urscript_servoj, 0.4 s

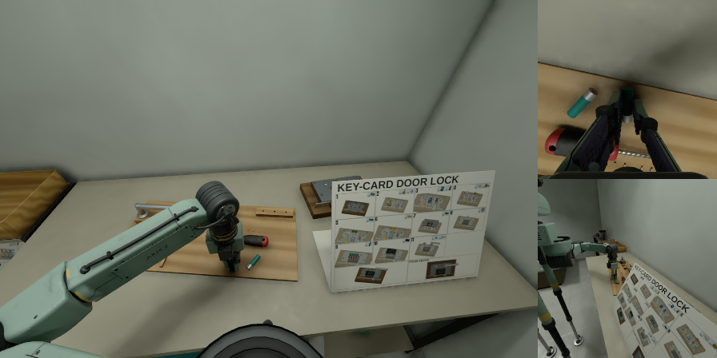R joints -82 85 88 139 -88 -95 120, 534 67 792, 0 0 -100, -4 100 0, 14. Torso joints 618. Base. Camera 239 -9 1355, 74 -8 -66, -10 -99 0
servoj([-1.4254, 1.4842, 1.5364, 2.4336, -1.5419, -1.6634, 2.0959])
rq_move(226)
set_torso([0.618])
set_base([0.000, 0.000, 0.0000])

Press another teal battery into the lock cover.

servoj([-1.4240, 1.4899, 1.5182, 2.4338, -1.5591, -1.6707, 2.0943])
rq_move(242)
